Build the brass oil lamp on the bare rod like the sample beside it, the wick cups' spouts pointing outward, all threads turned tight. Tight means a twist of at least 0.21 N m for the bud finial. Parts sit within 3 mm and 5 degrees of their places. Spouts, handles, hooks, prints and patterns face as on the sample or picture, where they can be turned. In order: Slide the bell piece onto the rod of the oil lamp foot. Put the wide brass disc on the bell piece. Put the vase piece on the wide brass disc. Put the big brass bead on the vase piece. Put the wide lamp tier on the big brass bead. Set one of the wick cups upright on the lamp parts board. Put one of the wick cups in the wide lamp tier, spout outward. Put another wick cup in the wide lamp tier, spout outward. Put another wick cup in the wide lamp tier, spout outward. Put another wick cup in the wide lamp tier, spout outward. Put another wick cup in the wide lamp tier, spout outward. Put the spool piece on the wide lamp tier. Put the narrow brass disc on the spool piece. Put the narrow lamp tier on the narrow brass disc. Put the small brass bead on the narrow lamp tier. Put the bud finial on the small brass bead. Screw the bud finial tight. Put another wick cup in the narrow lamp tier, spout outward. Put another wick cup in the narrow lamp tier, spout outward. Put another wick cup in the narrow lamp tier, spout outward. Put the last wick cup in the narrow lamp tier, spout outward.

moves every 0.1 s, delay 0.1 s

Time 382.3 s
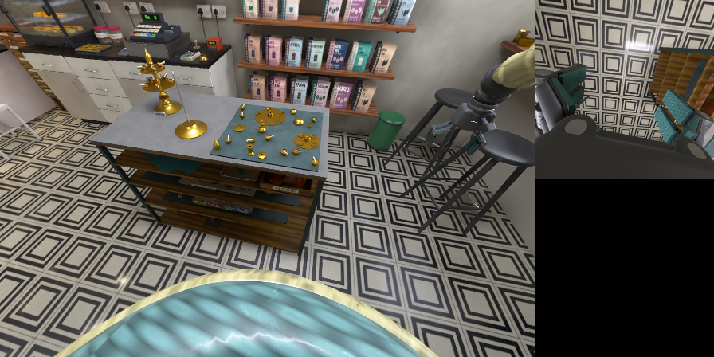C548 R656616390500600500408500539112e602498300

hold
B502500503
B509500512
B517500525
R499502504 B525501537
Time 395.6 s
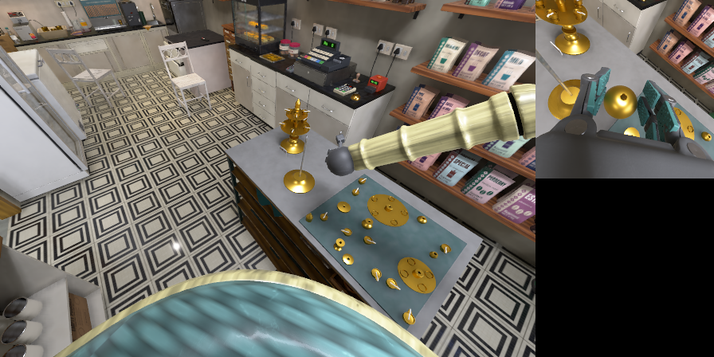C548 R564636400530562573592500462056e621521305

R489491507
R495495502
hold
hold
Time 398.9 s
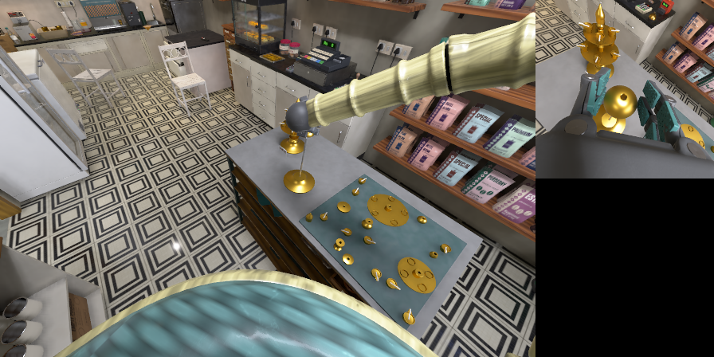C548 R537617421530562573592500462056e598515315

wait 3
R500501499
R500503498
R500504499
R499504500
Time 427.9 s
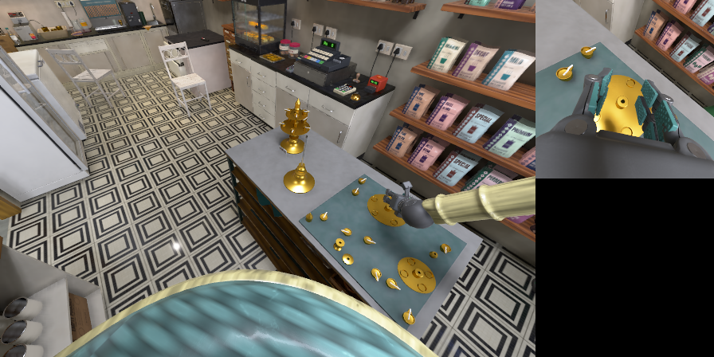C548 R636670370530561573592500462050e651531278

R550505482e524507464
R550507482e523509464
R546509484e520512469
R540511487e517513474
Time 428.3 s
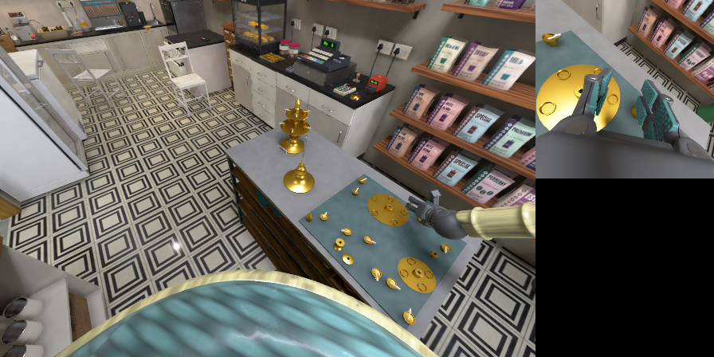C548 R657674363530561573592500462050e661535263

R527513491e512514484
R513514495
R504511499
hold
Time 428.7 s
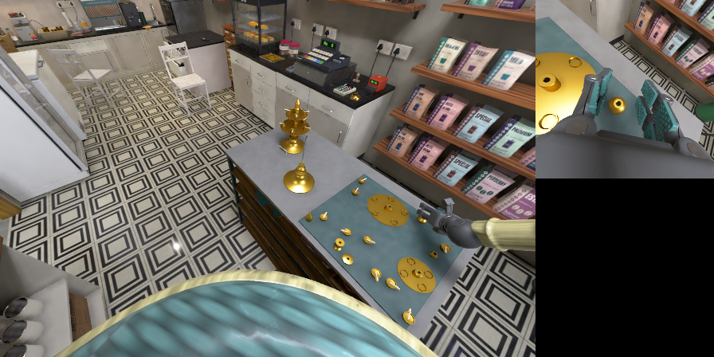C548 R663679361530561573592500462050e665541259

hold
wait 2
R499500500
hold
R499499500
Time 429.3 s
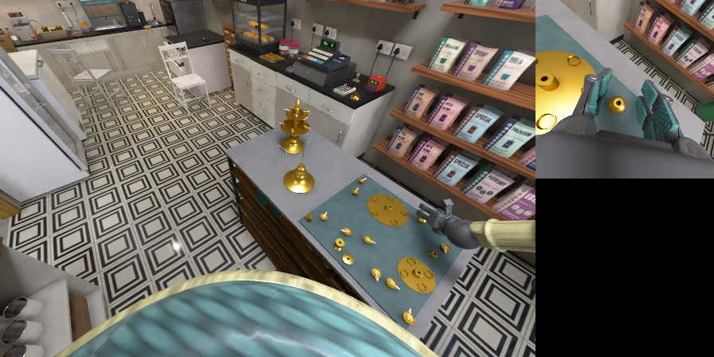C548 R663679361530561573592500462050e665541259

hold
hold
hold
R499506501
R499512502
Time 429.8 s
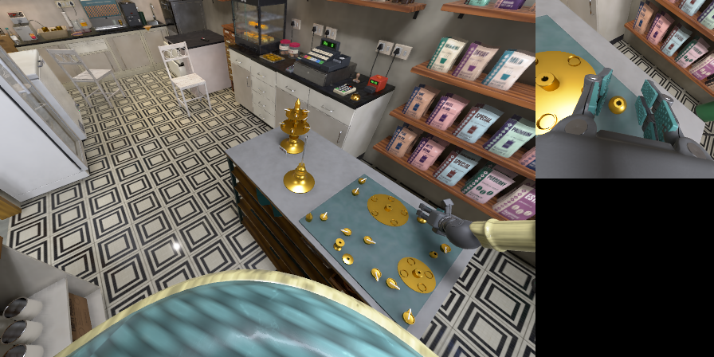C548 R663679361530561573592500462050e665542259

R499515501
R500514500
R500512499
R499509500
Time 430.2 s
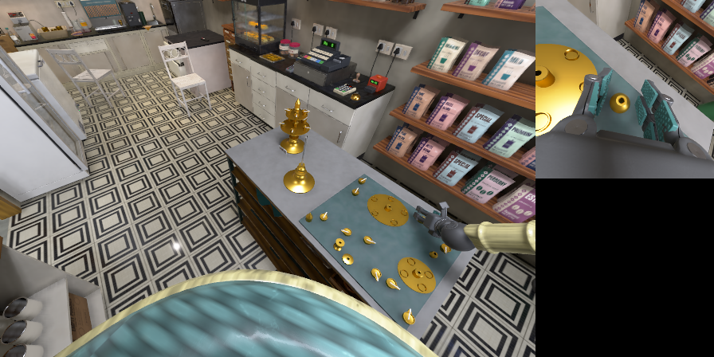C548 R663686361531561573592500461050e666547261

R499505500e499504504
hold
hold
R499499500500500500460
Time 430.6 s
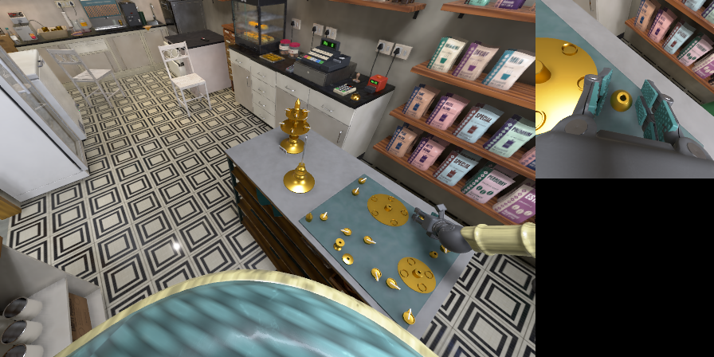C548 R663687361530561573592500462050e666548262

R499500500500500500460
R499500500500500500460
R500500500500500500464
R500498500
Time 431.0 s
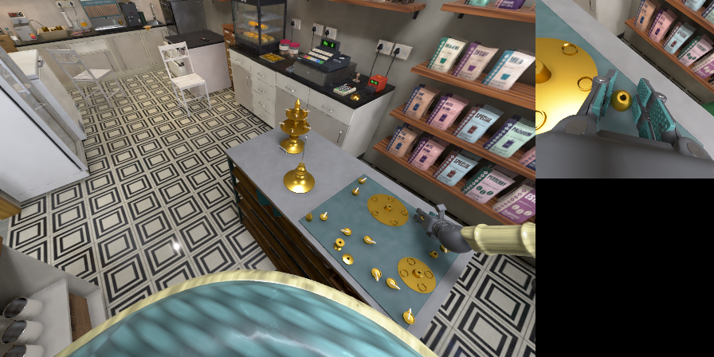C548 R662687361530561573592500462035e666548262

R499492500
R496483502
R486474506
R475468511e486471512
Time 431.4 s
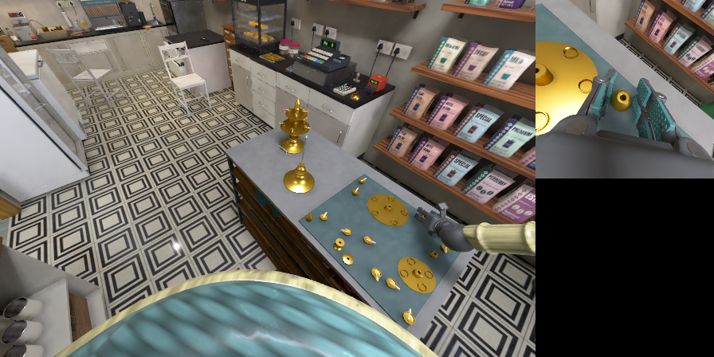C548 R661683362530561573592500462035e664543261

R465468516e480469522
R459471520e476471527
R456473521e474474529
R456475521e473476528
